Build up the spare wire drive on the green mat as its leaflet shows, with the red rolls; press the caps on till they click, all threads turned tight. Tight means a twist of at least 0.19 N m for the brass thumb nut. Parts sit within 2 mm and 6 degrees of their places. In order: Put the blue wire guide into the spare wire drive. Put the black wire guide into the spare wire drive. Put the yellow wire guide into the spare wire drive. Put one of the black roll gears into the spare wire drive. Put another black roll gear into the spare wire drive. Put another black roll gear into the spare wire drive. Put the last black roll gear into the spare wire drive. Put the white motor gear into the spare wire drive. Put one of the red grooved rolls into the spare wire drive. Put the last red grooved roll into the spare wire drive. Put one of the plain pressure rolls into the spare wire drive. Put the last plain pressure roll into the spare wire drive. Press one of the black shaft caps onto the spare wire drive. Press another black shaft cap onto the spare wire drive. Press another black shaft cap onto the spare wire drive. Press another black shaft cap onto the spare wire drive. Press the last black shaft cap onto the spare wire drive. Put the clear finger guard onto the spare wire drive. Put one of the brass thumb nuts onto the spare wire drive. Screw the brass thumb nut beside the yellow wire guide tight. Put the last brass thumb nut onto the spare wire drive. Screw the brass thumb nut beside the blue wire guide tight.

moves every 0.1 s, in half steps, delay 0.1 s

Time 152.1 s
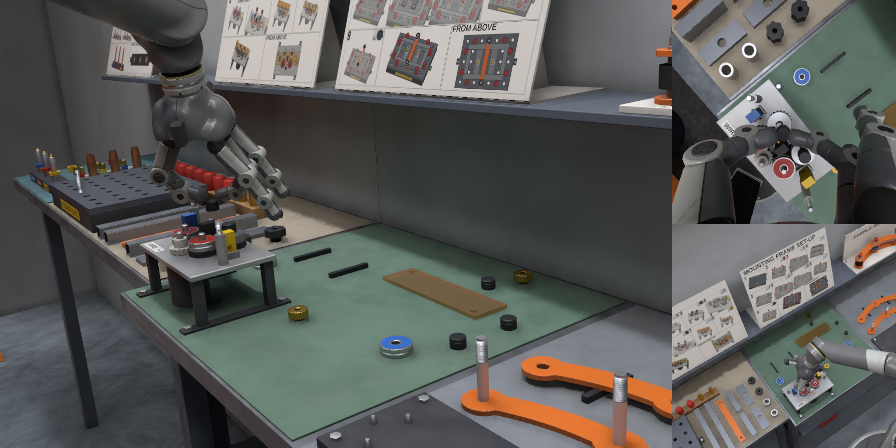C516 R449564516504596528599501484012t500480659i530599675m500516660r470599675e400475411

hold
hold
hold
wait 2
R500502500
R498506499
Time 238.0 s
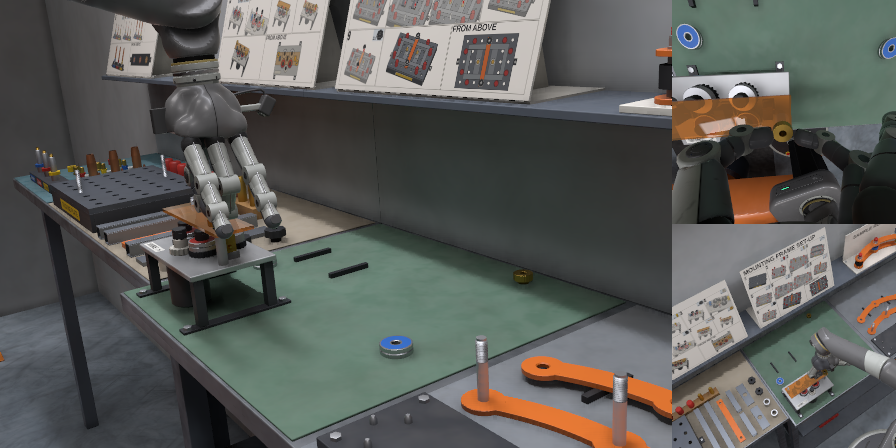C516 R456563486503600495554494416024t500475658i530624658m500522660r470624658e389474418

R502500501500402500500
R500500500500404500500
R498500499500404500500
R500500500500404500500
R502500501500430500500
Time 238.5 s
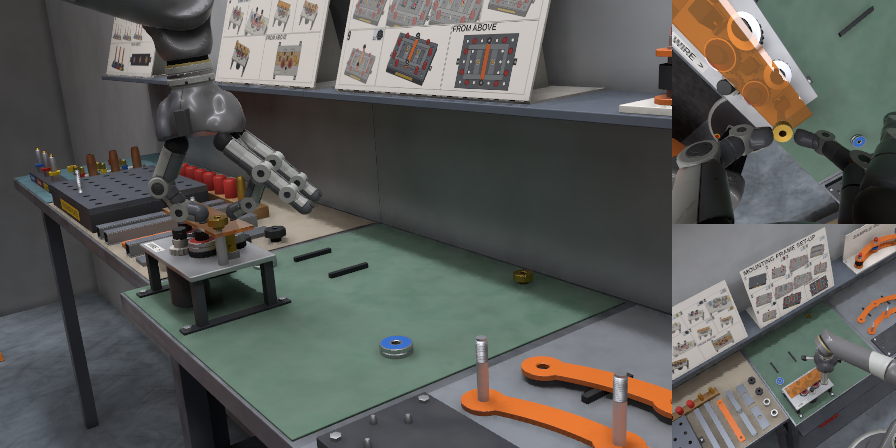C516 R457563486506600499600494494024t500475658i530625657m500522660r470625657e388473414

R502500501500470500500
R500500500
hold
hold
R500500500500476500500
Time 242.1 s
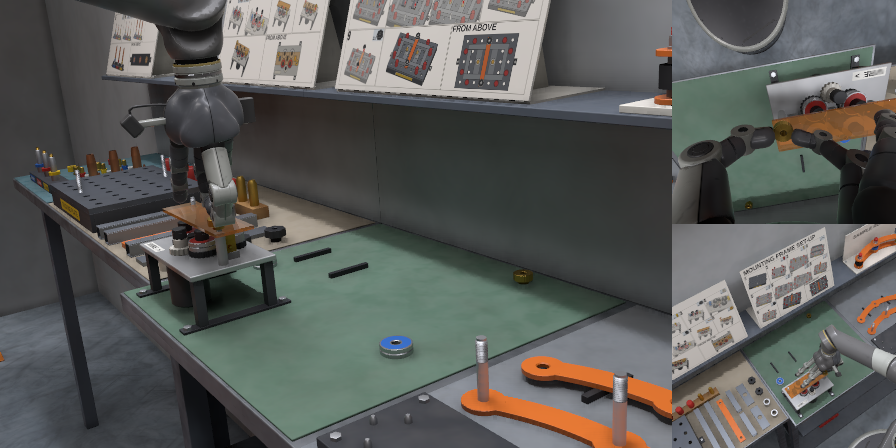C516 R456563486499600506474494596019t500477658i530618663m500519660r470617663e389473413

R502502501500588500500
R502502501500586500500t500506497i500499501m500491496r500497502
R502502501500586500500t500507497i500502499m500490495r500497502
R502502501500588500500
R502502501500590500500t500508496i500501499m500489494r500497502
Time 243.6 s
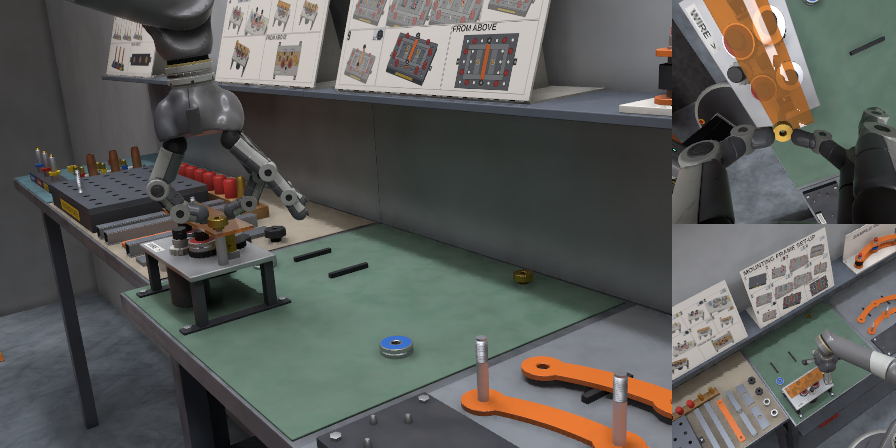C516 R457563486506600500600494506019t500477658i530609670m500519660r470606670e389473413

R501502498500598500500e499504519
R501502498500600500500t500513493i500502499m500480489r500497502
R501502498500606500500t500514493m500479488r500497502
R501502498500604500500t500514492i500499500r500496502
R501502498500600500500t500515492i500499501m500478487r500496502
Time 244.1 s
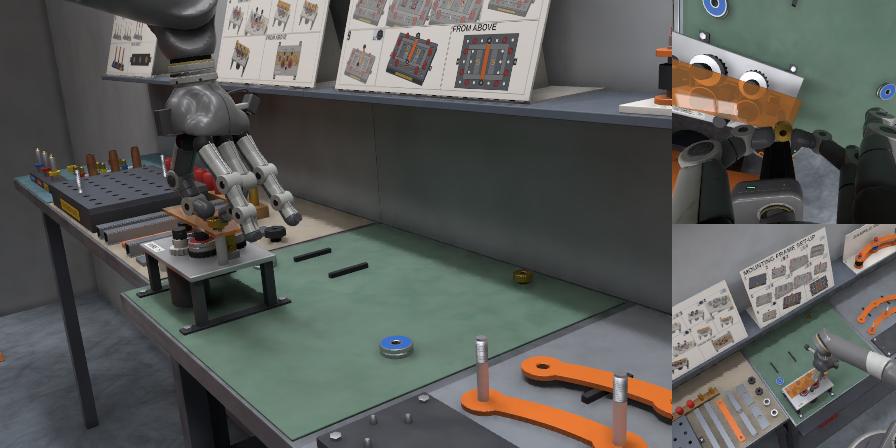C516 R456563486504600496567494426019t500477658i530611668m500519660r470601673e389474417

R500502500500602500500i500497502r500496502
R500502500499602502500i500494503r500497502
R500502500499600502500i500496502r500497501
R500502500500600500500i500497502r500498501
R500502500500600500500i500494503
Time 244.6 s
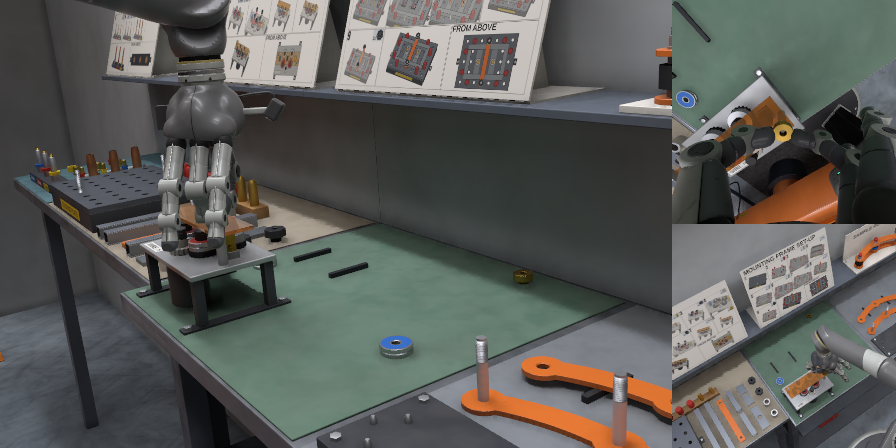C516 R456563486498600495477494403019t500477658i530605672m500519661r470596676e390475420

R500502500500600500500t500514492i500495503
R500502500500588500500
R500502500500550500500i500497501m500478487
Ri500499500
Ri500499500
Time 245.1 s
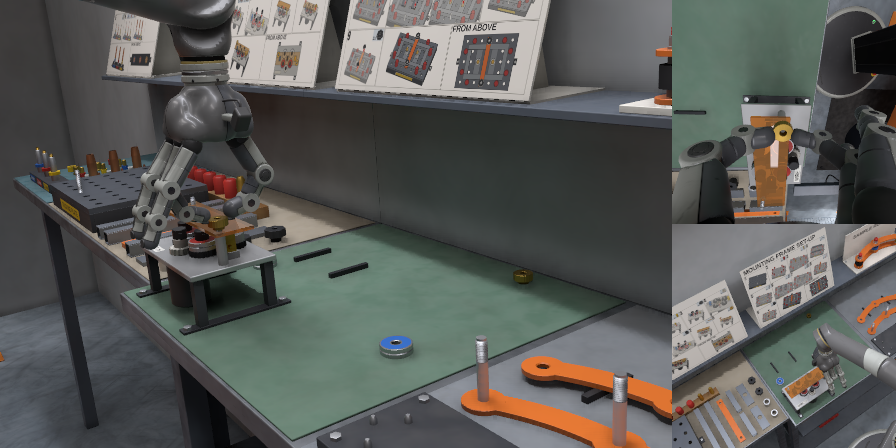C516 R456563486495600498414494449019t500477658i530600675m500519660r470595676e389475420

Ri500497501
Rt500509495i500498501m500485492
R500500500500496500500t500502499i500500501m500496499
R500500500500492500500t500499500i500502499m500501500
R500502500500490500500t500497500m500503500
R500502500500478500500t500497500
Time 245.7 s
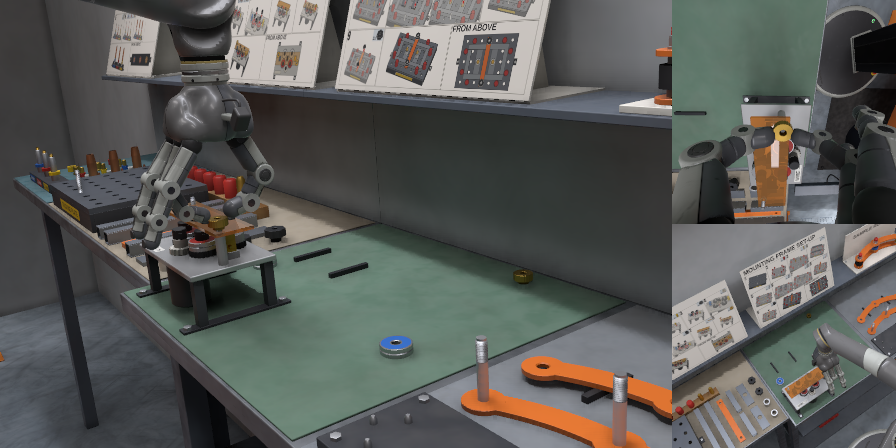C516 R456563486495600498415494448019t500477658i530598675m500519661r470595676e389475420

R500500500500444500500t500497500m500503500
R501500498500414500500t500499500i500509495m500502500r500510495
R501500498500402500500t500501500i500516491r500518490
R500500500500400500500i500516490r500519489
R499498502500400500500i500515489r500516489
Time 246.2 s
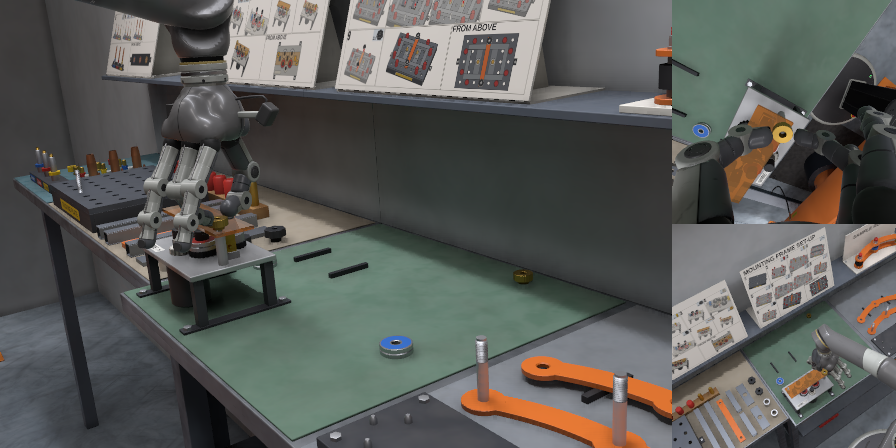C516 R456563485497600495459494409025t500474658i530607671m500523661r470604672e390475420

R500500500500402500500i500511491r500513490
R500500500500402500500i500508493
R500500500500402500500i500505496r500506495
R500500500500400500500
R502500501500400500500
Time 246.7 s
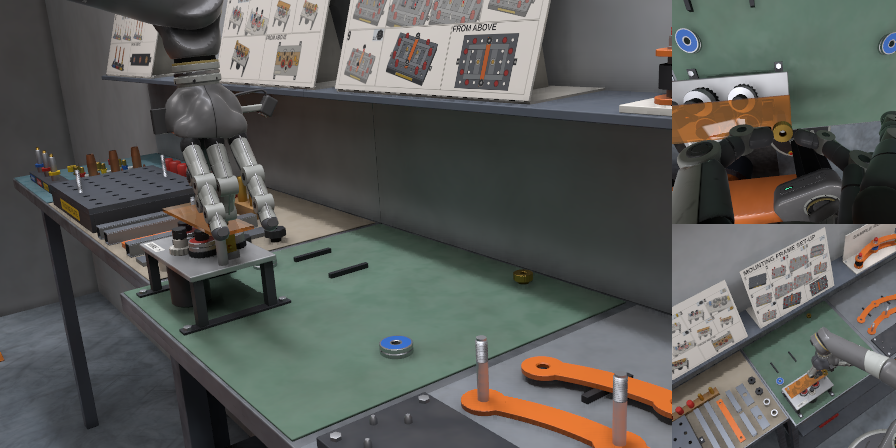C516 R456563486502600495550494414024t500475658i530623658m500523661r470623658e389474418

R502500501500402500500
R500498500500402500500
R500500500500404500500
R500500500500406500500
R500500500500406500500
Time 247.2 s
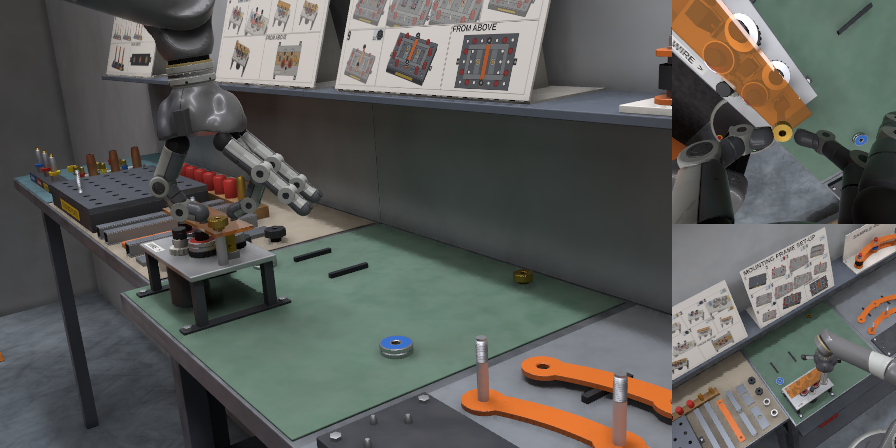C516 R457563486506600499599494491024t500475658i530625657m500523661r470624657e389474414

R500500500500412500500
R500500500500446500500
hold
hold
hold
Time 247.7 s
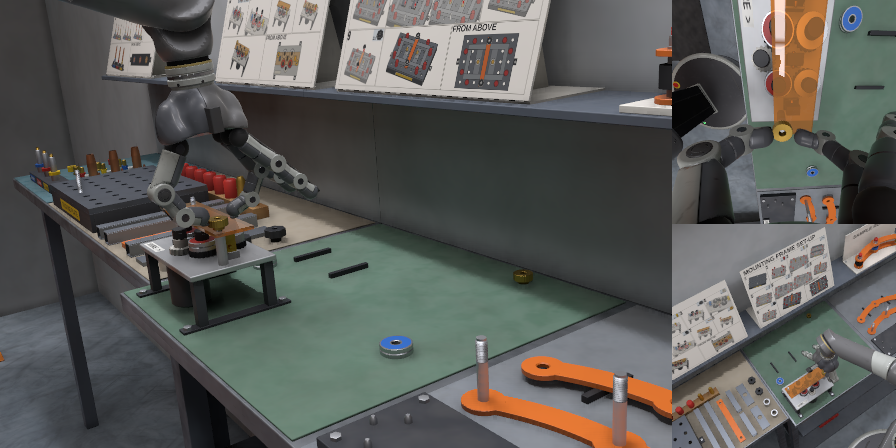C516 R457563486506600502587494550024t500475658i530625657m500523661r470624657e388473413

R499500502500462500500
R499500502500424500500
R500500500500410500500
R500500500500410500500
R500500500500410500500
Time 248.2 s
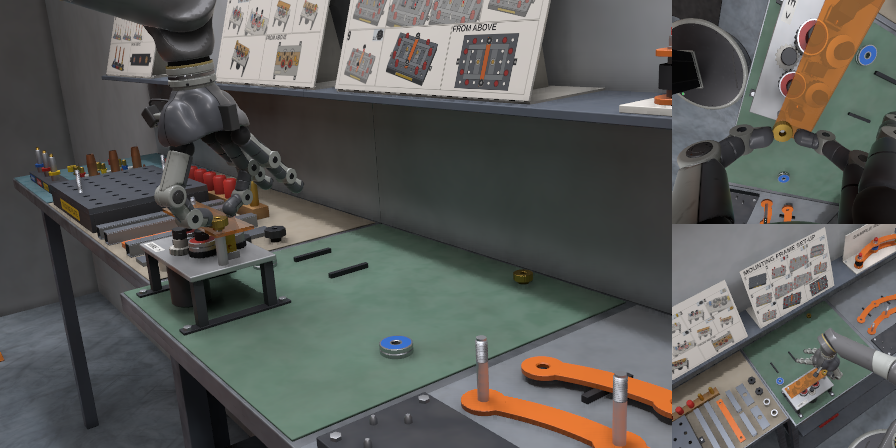C516 R457563486504600505556494583024t500475658i530625657m500523661r470624657e388473412

R499500502500410500500
R499500502500410500500
R498500499499410502500
R498500499499410502500
R500500500500410500500
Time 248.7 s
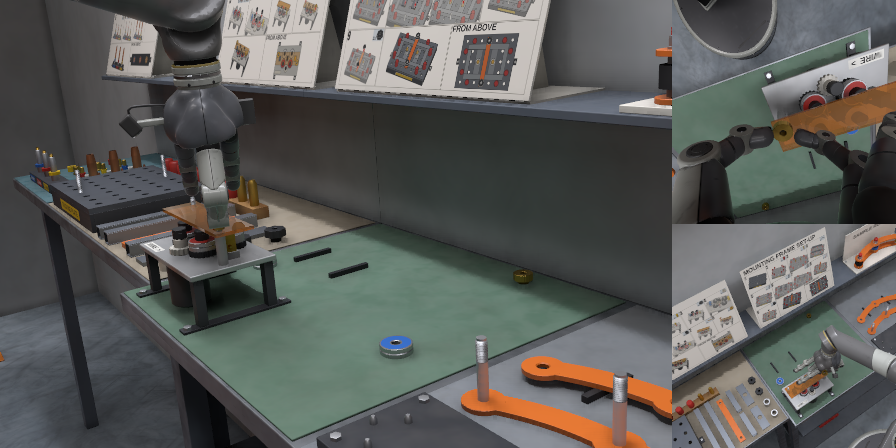C516 R456563486499600506472494596024t500475658i530625657m500523661r470624657e389474413

R500500500500410500500
R500500500500410500500
R500500500500414500500
R500500500500442500500
R500500500500478500500
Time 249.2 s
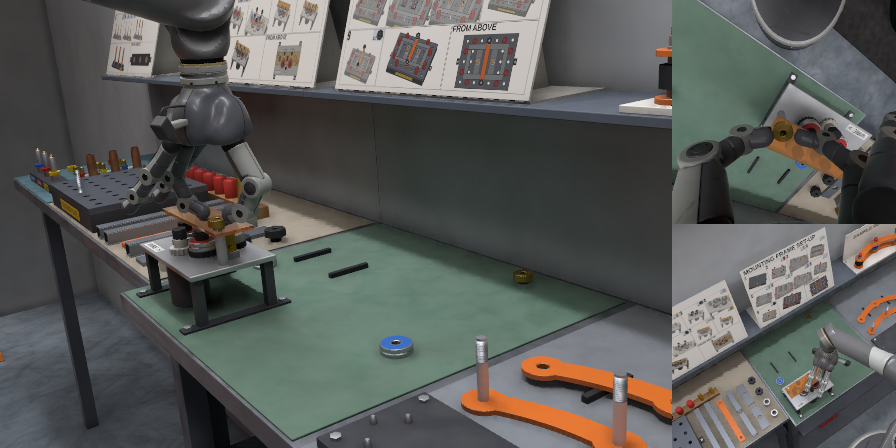C516 R456563486495600503409494541024t500475658i530625657m500523661r470624657e391474416

hold
hold
R500500500500504500500t500505500m500494500
R500500500500506500500
R498500499500508500500
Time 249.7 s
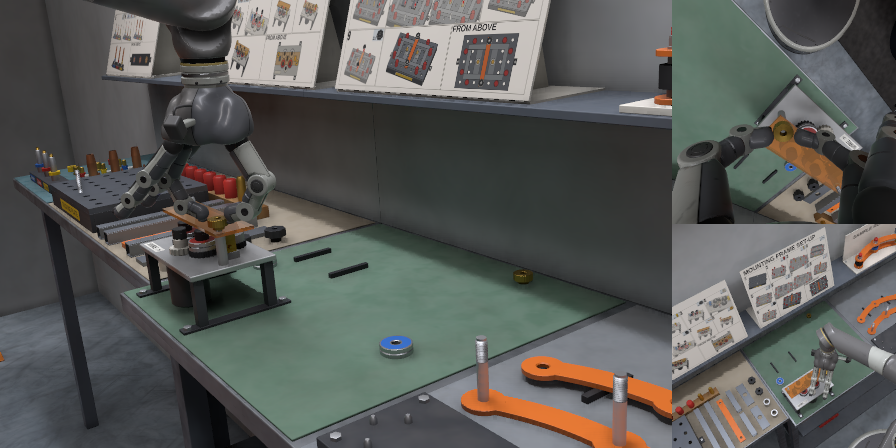C516 R456563486494600503406494533023t500476658i530625657m500522661r470624657e391474416

R497500500500514500500t500502498m500495497
R499502502500544500500i500498502m500494496r500497502
R499502502500576500500i500497503r500496503
R500500500500588500500m500496498r500495504
R500500500500590500500t500503498i500497502m500496498r500496503
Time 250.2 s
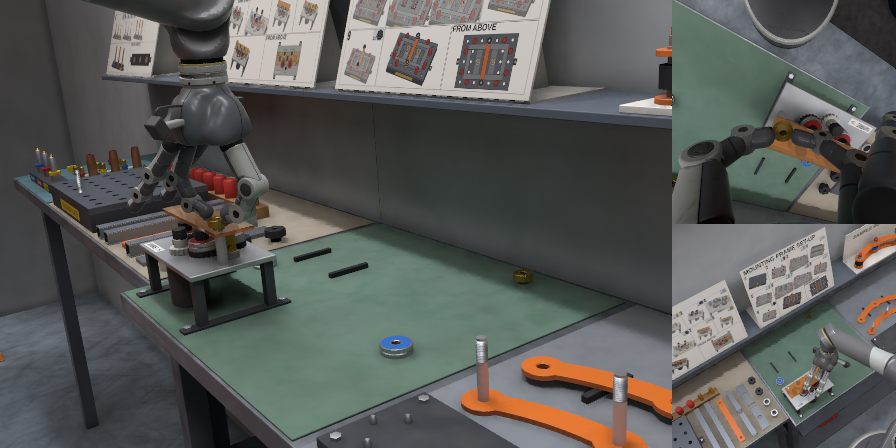C516 R456563486496600504422494563019t500476658i530623658m500519660r470621660e391474415

R500500500500590500500t500504498i500498502m500494497r500496504
R500500500500590500500t500505498i500497502m500493497r500496503
R500500500500590500500i500495504m500492497r500496503
R500500500500590500500t500506498i500496503r500498501
R500500500500590500500i500495504m500491496r500497502
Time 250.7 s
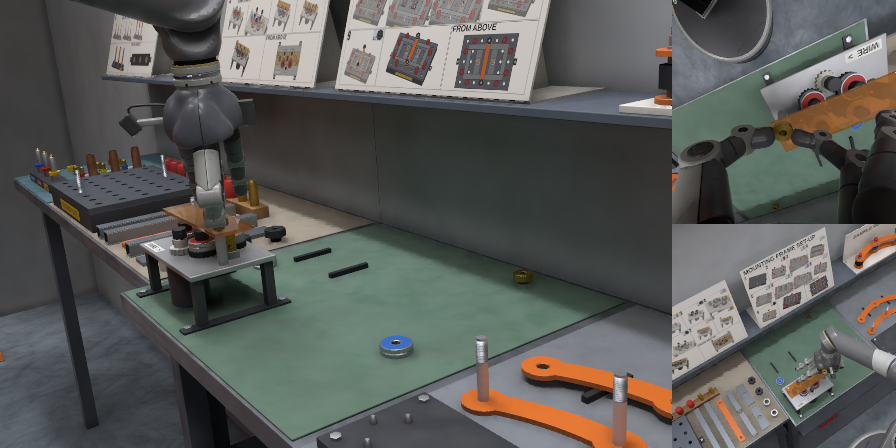C516 R456563486500600506498494600019t500477658i530618662m500519660r470615665e389473413

R500500500500590500500t500507497i500496503m500490495r500497502
R502500501500590500500t500508496i500496503m500489494r500496503
R502500501500590500500
R502500501500590500500t500509496i500498501m500487494r500497502
R502500501501592498500
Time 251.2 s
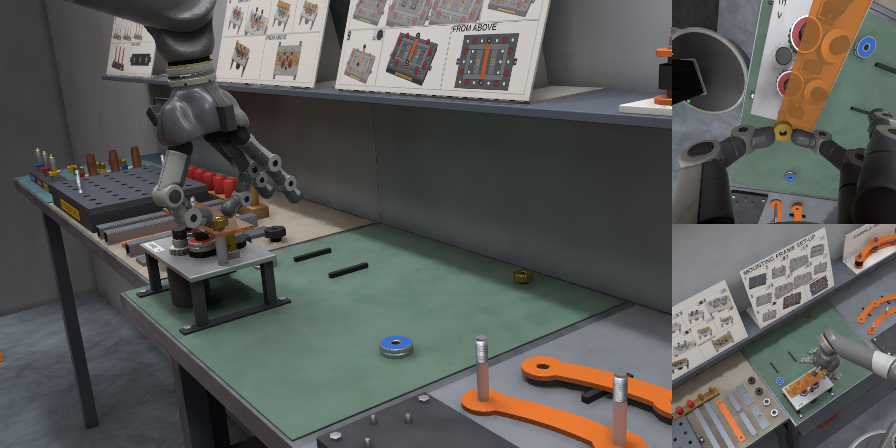C516 R456563486505600503575495566018t500477658i530613667m500519660r470611667e388473412

R503500500501594498500t500510495i500497502m500486493r500497502
R501502498500594500500i500495503m500485492r500497502
R501502498500594500500t500511494i500495503r500496502
R503502500500570500500i500496503m500484491r500496502
R503502500500530500500t500512494i500496502m500483491r500496502
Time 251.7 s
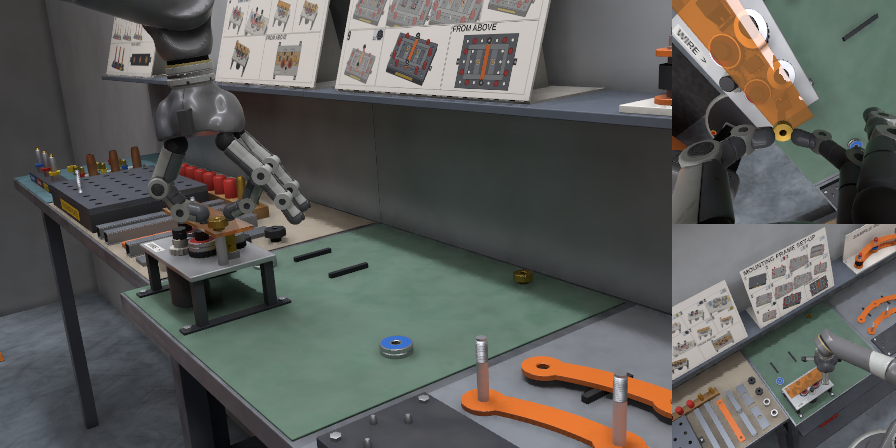C516 R457563486506600498598494482018t500477658i530607670m500519661r470607670e389474414

Ri500496502m500482490r500496502
Rt500513493r500496502
R502502501500500500500i500496502m500481489r500496502
R503502500500526500500t500514493i500496502m500480489r500496502
R501502498500566500500i500495502m500479488r500496502e497502515
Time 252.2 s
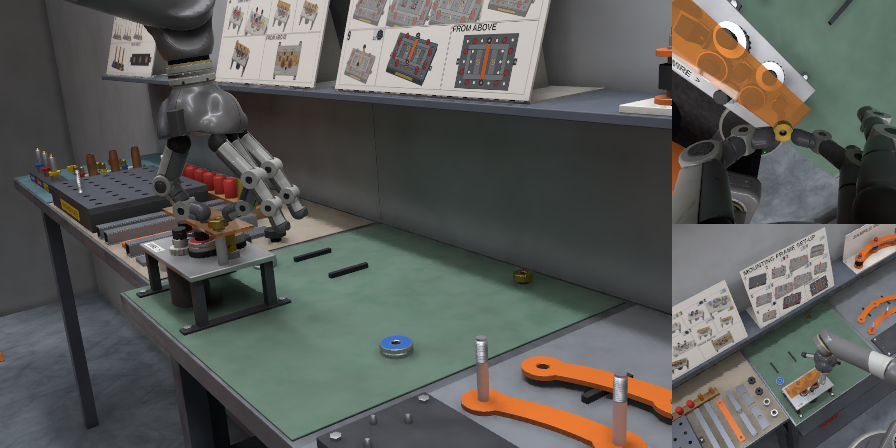C516 R456563486505600498595494468018t500477658i530602673m500519661r470601673e389474415

R501502498500592500500t500514492i500496502r500496502
R501502498500604500500
R501502498500602500500i500497501r500497501
R501502498498600499500m500480488r500498501
R501502498498600499500i500498501
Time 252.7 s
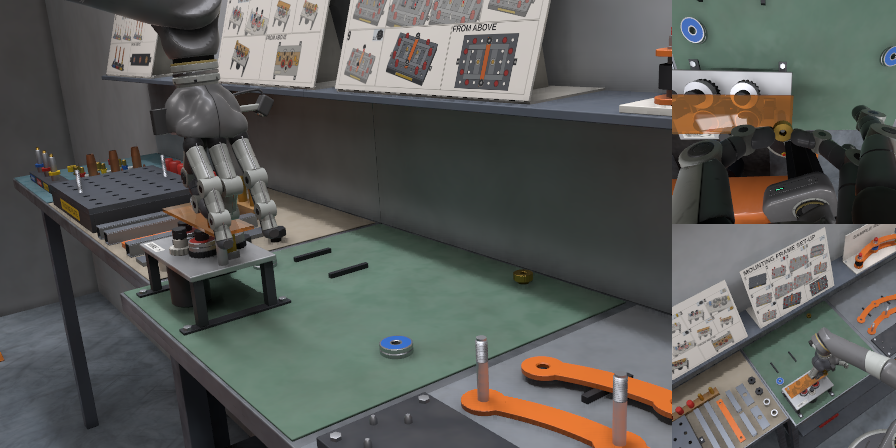C516 R456563486502600495543495410018t500477658i530596675m500519661r470596675e389474418

R501502498500600500500t500514493
R501502498500600500500
R501502498500598500500
R501502498500598500500
R500502500500600500500
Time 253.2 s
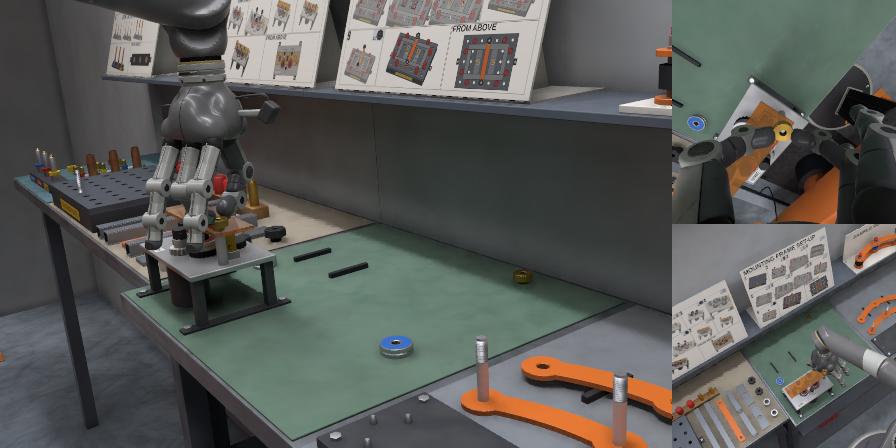C516 R456563486497600495451494413018t500477658i530595676m500519661r470595676e389475420

R500500500499574502500
R501500498499532502500
hold
hold
R500502497500496500500t500509495m500486492
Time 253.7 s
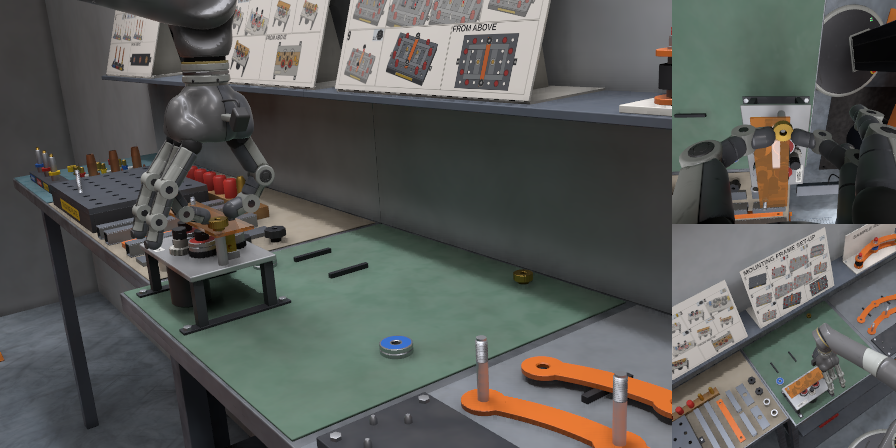C516 R456563486495600497414494450018t500477658i530595676m500519661r470595676e390475421

R500502497500494500500t500503499m500496498
R501502498500492500500t500499500m500501500
R501502498500484500500t500498500m500503500
R501500498500450500500t500496500m500504500
R500500500502416501500
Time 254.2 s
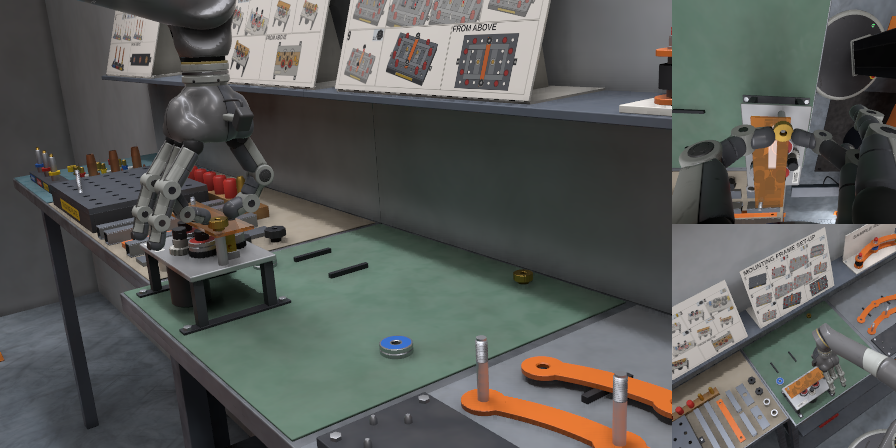C516 R456563486495600497417494444019t500477658i530595676m500520661r470595676e390475421

R500500500500402500500t500498500i500506497r500505497
R500500500500398500500t500501500i500516491r500516492
R500500500500396500500t500501500i500520488r500517491
R501500498500396500500i500519488r500520487
R500500500500396500500i500515489m500500499r500514490
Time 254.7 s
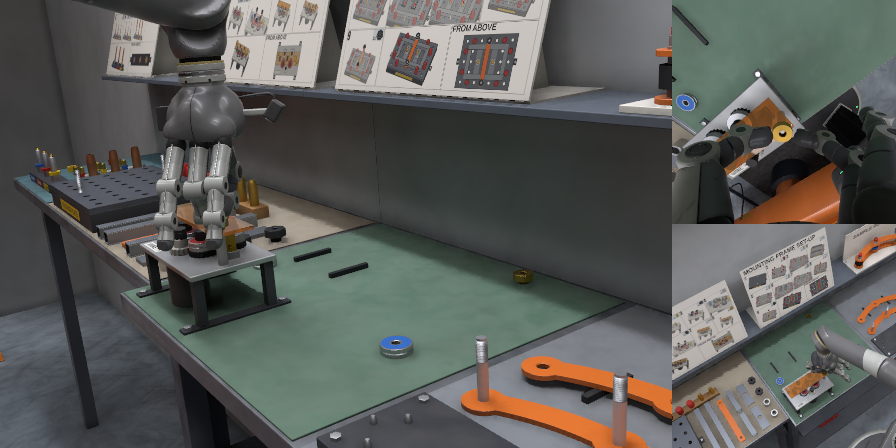C516 R456563485499600494493494400025t500474658i530608669m500523661r470608670e390475420

R500500500500396500500i500509493r500510492
R500500500500398500500
R499498502500400500500
R502498501500402500500t500501500
R502500501500402500500i500501499r500501499
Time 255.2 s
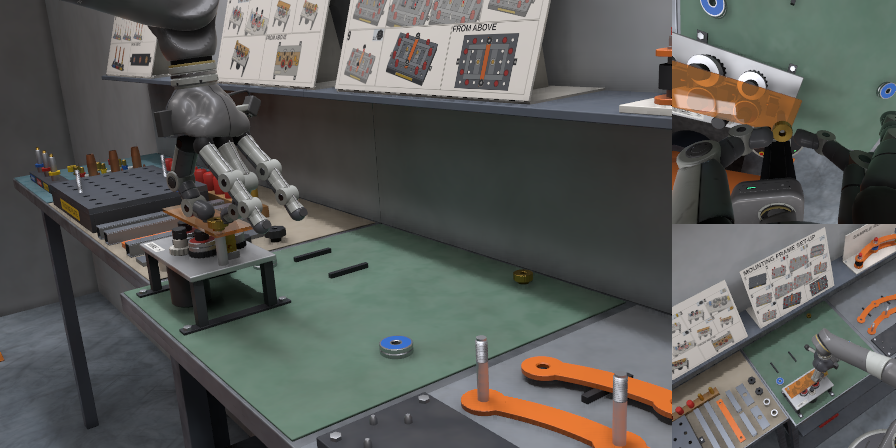C516 R457563486505600496580494440025t500475658i530622659m500523660r470622659e389474416

R500502500500402500500i500502499r500502499
R500500500500404500500
R500498500500428500500
R500500500500466500500
hold
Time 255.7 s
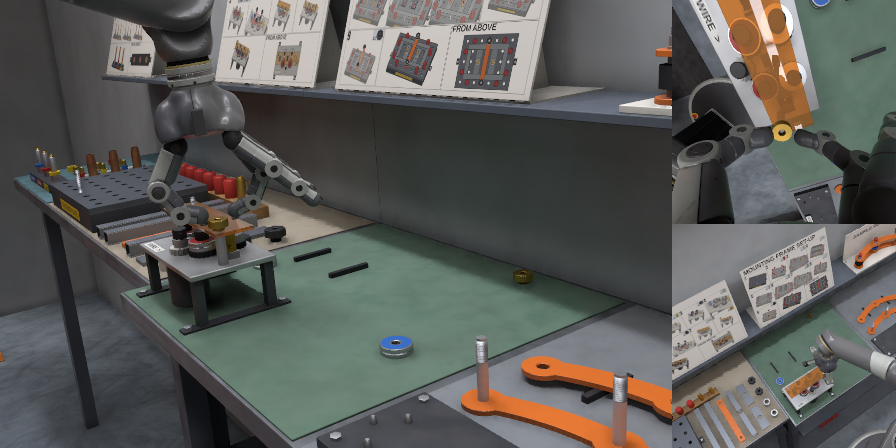C516 R457563486506600501597494522024t500475658i530625657m500523660r470624657e388473413

R500500500
hold
R500500500500480500500
R499500502500444500500
R500500500500418500500
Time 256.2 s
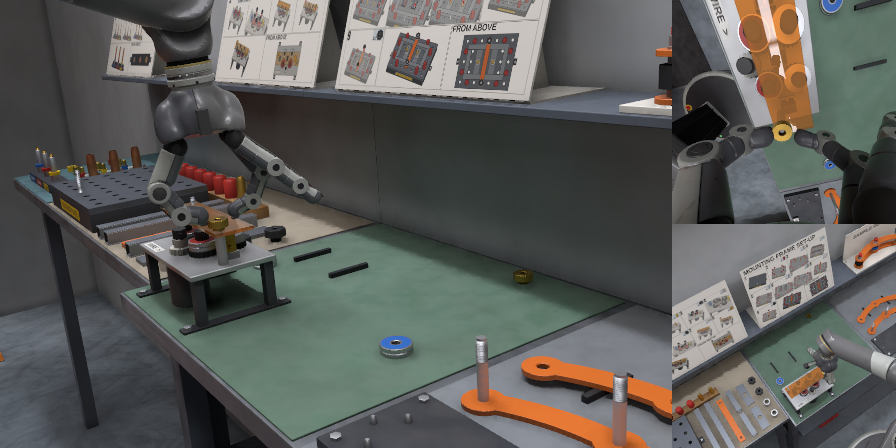C516 R457563486506600501595494532024t500475658i530624657m500523660r470624657e388473413

R500500500500410500500
R499500502500410500500
R499500502500410500500
R500500500500410500500
R500500500500410500500
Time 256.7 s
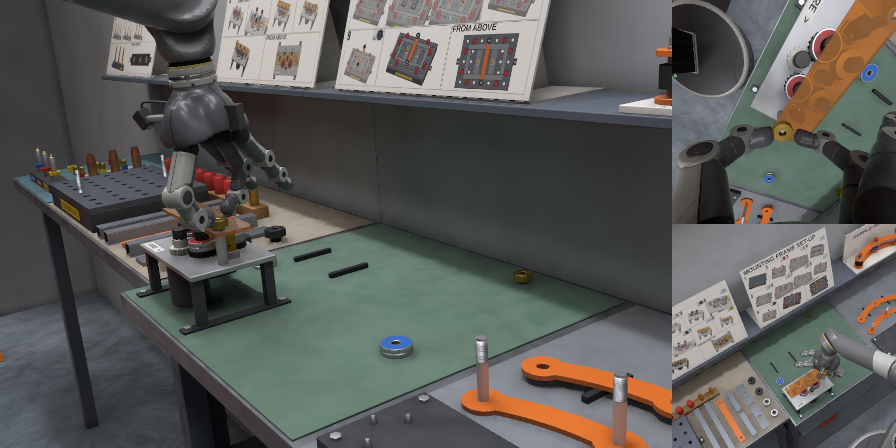C516 R456563486503600505540494591024t500475658i530624657m500523660r470624657e388473412

R500500500500410500500
R498500499500410500500
R497500500500410500500
R499500502500410500500r500500499
R500500500498410499500
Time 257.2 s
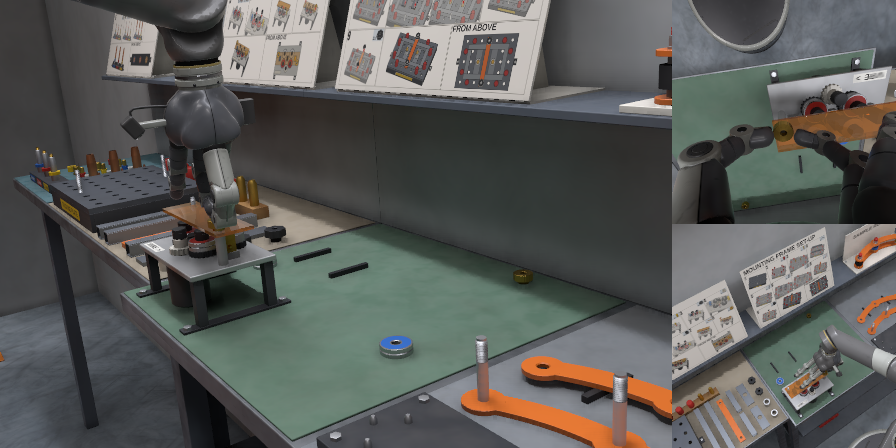C516 R456563486498600506456494589024t500475658i530624657m500523660r470624657e390474413

R500500500498410499500r500501499
R500500500499438502500
R500500500499476502500
R500500500
Ri500500499
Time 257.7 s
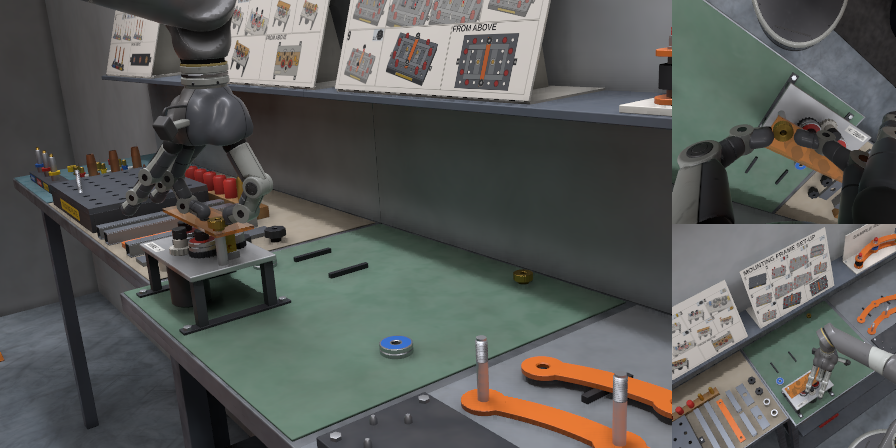C516 R456563486495600503411494546024t500475658i530624657m500523660r470625656e391474416

Rt500502500m500499500
Rt500505500i500501499m500495500
R500500500500504500500
R500500500500508500500t500499499m500495500
R497500500500510500500t500500499m500498499
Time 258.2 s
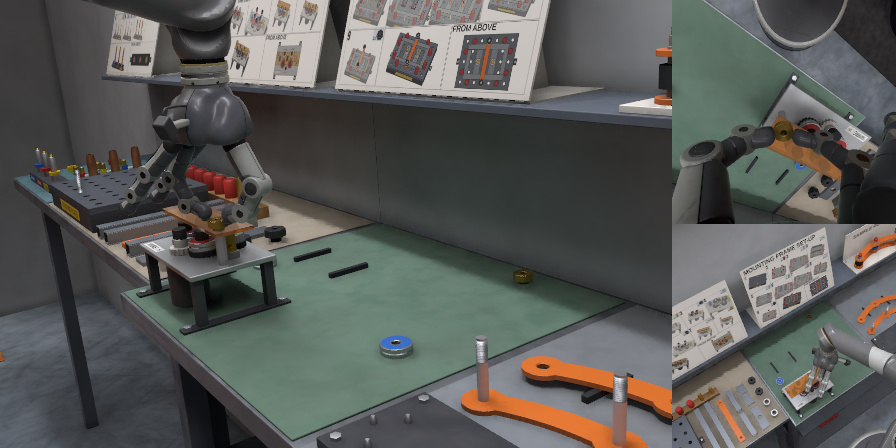C516 R456563486495600503412494547019t500477659i530625656m500520660r470625657e391474416

R497500500500534500500t500507496i500495504m500489494r500495504
R500500500500568500500t500513493i500493506m500481489r500493506
R502500501500586500500t500517491i500493506m500476485r500493506
R502500501500590500500t500516491i500492506r500492506
R502500501500590500500t500517491i500492506m500475485r500492506
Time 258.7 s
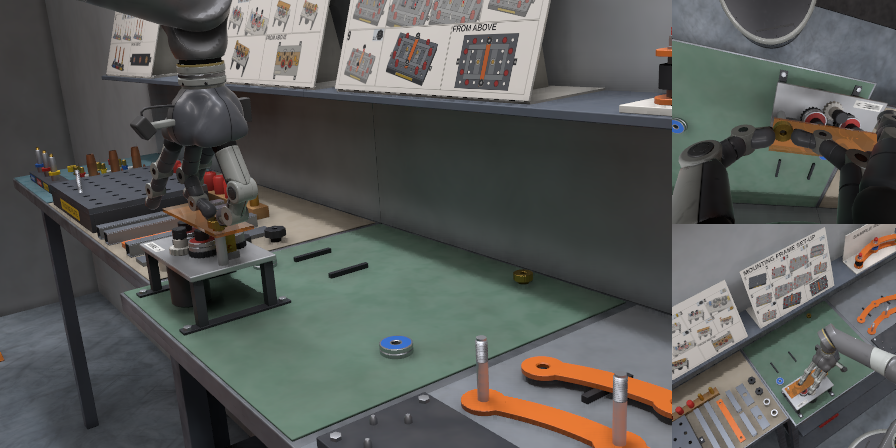C516 R456563486497600505442494581019t500477658i530619661m500519660r470619661e390474414

R502500501501590498500i500492506r500492506
R502500501501590498500t500516491i500492505m500476485r500492505
R502500501500590500500i500492505m500477486r500492505
R502502501502592501500t500515492i500492505r500492505
R502502501502590501500i500492505m500478487r500492505
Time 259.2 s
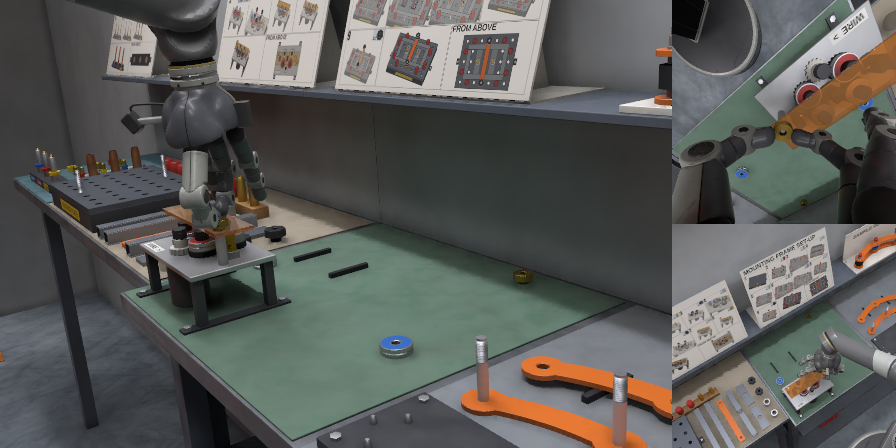C516 R456563486502600505524494597018t500477658i530607670m500519660r470607670e389473412

R503502500500590500500i500493504r500492504
R503502500500590500500t500514492m500479487
R503502500500590500500t500514493
R503502500500590500500i500498501m500479488r500497501
R503502500500592500500
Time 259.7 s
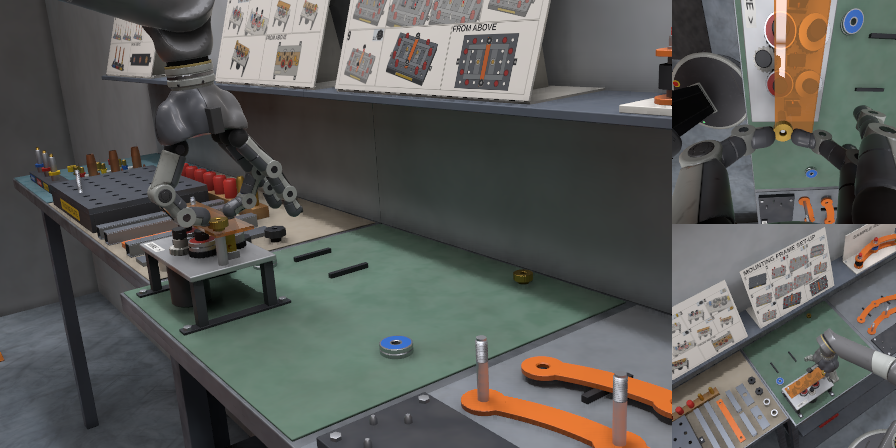C516 R456563486505600502590494544018t500477658i530599675m500519660r470597675e388473413

R501502498500594500500
R501502498500566500500i500499500
R503500500500526500500
hold
Ri500498501m500480488
